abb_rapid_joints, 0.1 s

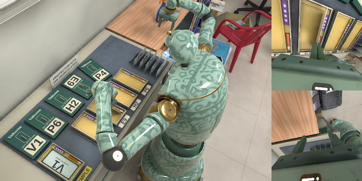R joints 155 80 -108 118 -127 143 -108, 421 -397 973, 0 0 -100, -100 -2 0, 75. L joints 136 83 -100 134 148 -102 85, 396 273 907, 0 -33 -94, 1 -94 33, 0. Torso joints 145. Base. Camera 37 846 1898, 24 -58 -78, -86 -50 11
T_ROB_R: MoveAbsJ [155.3,80.5,-108.2,117.7,-126.7,143.2,-108.0], vmax, fine, tool0;
T_ROB_R: g_MoveTo 74.7;
T_ROB_L: MoveAbsJ [136.3,82.6,-100.1,133.7,147.7,-101.6,84.7], vmax, fine, tool0;
T_ROB_L: g_MoveTo 0.4;
Set_torso [144.6];
Set_base [0.0,0.0,0.0];

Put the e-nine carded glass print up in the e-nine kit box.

T_ROB_L: MoveAbsJ [136.3,82.6,-100.1,133.9,147.7,-101.5,84.8], vmax, fine, tool0;
T_ROB_L: g_MoveTo 30.4;
Set_base [0.0,-0.1,0.0];
